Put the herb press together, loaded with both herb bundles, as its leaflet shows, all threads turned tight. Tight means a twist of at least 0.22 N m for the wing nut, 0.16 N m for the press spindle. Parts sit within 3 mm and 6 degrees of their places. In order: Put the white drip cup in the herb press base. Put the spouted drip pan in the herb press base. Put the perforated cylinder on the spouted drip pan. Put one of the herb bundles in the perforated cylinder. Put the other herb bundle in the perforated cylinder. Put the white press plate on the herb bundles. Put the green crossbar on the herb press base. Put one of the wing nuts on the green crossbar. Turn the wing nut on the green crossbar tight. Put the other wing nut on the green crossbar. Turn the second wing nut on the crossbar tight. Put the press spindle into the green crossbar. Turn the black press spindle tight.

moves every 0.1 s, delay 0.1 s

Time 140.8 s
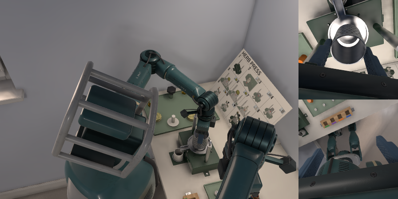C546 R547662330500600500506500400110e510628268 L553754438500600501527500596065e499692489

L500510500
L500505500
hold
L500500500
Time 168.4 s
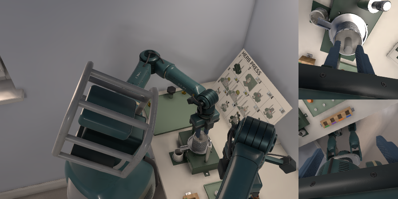C546 R547662330500600500506500400110e510628268 L554749438500600500591500541032e499692489

L503464516500501501516
L505464527500502501500
L507466537500502500500
L508475544500502500500
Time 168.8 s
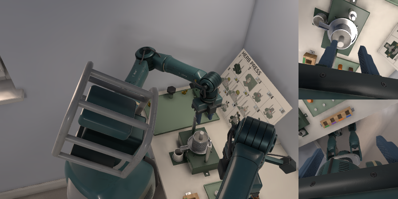C546 R547662330500600500506500400110e510628268 L556732450500600500592500539048e494688491

L509487548500502500500
L509504549501502500500
L509519547501502500500
L509528545500502500500
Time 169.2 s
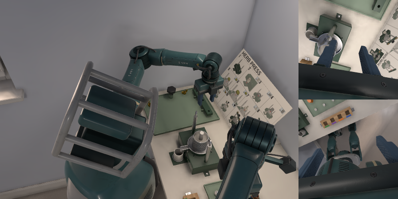C546 R547662330500600500506500400110e510628268 L560732470500600500593500536048e489689492

L509531544500502499500
L508532543501502499500
L508533543501502500500e504502500
L509533543501502500500
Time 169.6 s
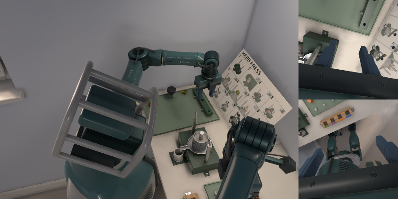C546 R547662330500600500506500400110e510627268 L563746490499600499594501533048e488691492

L509532543501502499500
L509532542501502499500
L509530539500502499500
L507524531
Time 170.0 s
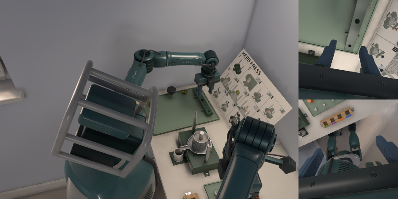C546 R547662330500600500506500400110e510627267 L566760508500600499595500530048e495694490

L505517522501501500500
L503509511
L501503503
hold
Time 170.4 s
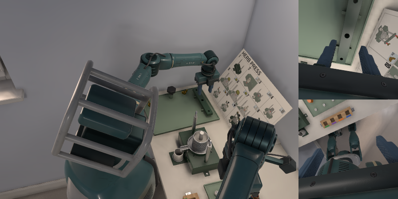C546 R547662330500600500506500400110e510627267 L568764514500600499596501529048e499696489

hold
L499512500
L498523500
L498530500
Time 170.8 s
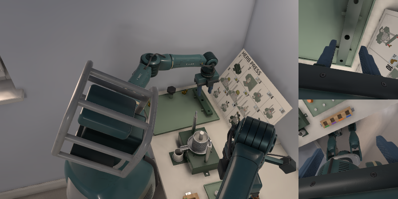C546 R547662330500600500506500400110e510627267 L567768514500600500596500529048e499696489

L499531500
L499526500
L500518500e505504498
L500509500e502499499
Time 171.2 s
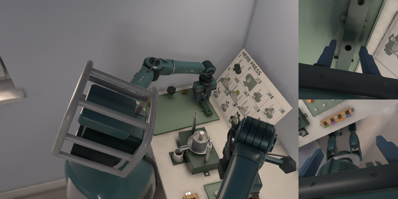C546 R547662330500600500506500400110e510627267 L567780514500600500596500529048e501701488

L500502500
hold
L500500500500500500470
hold
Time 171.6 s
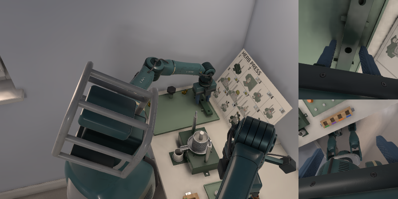C546 R547662330500600500506500400110e510628268 L567781514500600500596500529048e502700487

hold
hold
hold
hold
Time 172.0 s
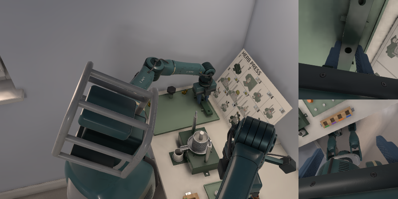C546 R547662330500600500506500400110e510628268 L567781514500600500596500529030e502700487

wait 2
L500489498
L499478494
L497469484
L495464473500501500500
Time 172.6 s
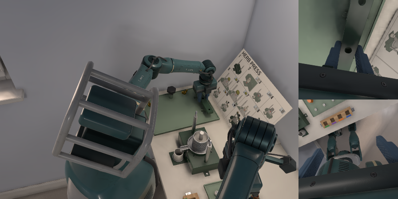C546 R547662331500600499506499400110e510628268 L566775512500600500596500529030e500699488

L494463466
L493464463
L493464462499501500500
L494464462
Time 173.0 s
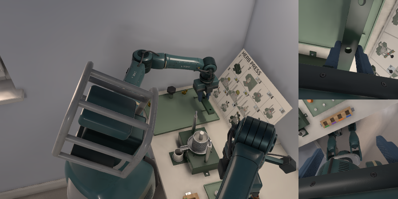C546 R547662330500600499506499400110e510628268 L563757495500600500596500527030e489693492

L494465462
L493465462500501501500
L493465462
L493465461
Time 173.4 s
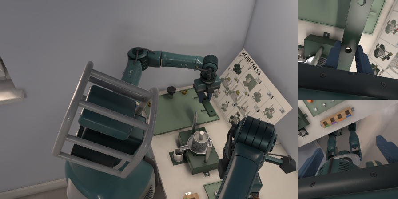C546 R547662330500600499506499400110e510628268 L561744481500600501596500527030e487691492

L493467459499501500500
L493471458
L493478454
L492486451500501501500e516494496
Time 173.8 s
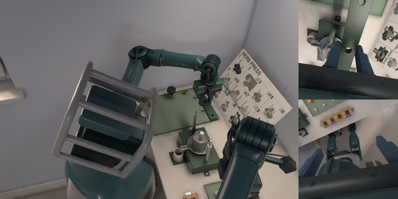C546 R547662330500600499506499400110e510628268 L557730460501600500597499526030e490689492

L492493451e519494495
L492499454e519494494
L494503463499501500500e516498495
L496503475
